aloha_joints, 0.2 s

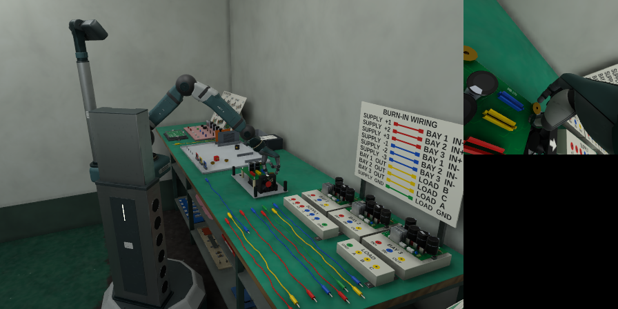R joints 75 37 99 6 -18, 222 -604 880, -16 -10 -98, 48 -88 0, 18, tips 14 23 124, 15 70 125, 6 43 74. Torso joints 581. Base. Camera -1328 -916 1527, 90 30 -33, 31 -95 -3
[1.315, 0.642, 1.723, 0.102, -0.308, 0.19, 0.014, 0.023, 0.124, 0.015, 0.070, 0.125, 0.006, 0.043, 0.074, 0.581, 0.000, 0.000, 0.000]

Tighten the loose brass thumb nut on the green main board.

[1.308, 0.644, 1.734, 0.074, -0.401, 0.19, 0.014, 0.023, 0.124, 0.015, 0.070, 0.125, 0.006, 0.043, 0.073, 0.581, 0.000, 0.000, 0.000]
